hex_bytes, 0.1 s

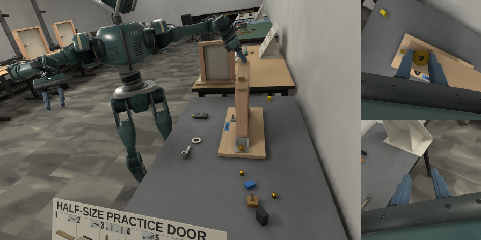R -504 262 723, 30 58 -76, -93 0 -37, 38. L 281 295 1097, 50 87 -4, -6 -1 -100, 29. Base. Camera 1378, -7 48 88, 99 14 0

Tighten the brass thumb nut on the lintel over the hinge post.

800800800800800800A798008037F26C77F4A37D46800800800
